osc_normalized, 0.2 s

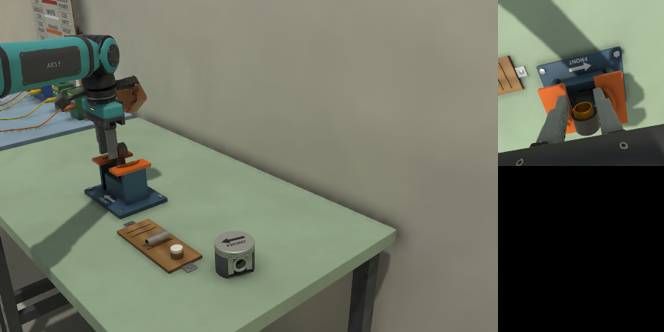R 424 566 133, 1 0 -100, -41 91 0, 33. Camera 403 -574 571, 28 87 -40, 95 -31 -1

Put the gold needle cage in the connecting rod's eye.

[-0.002, -0.002, 0.001, 0.000, 0.000, 0.000, 0.39]
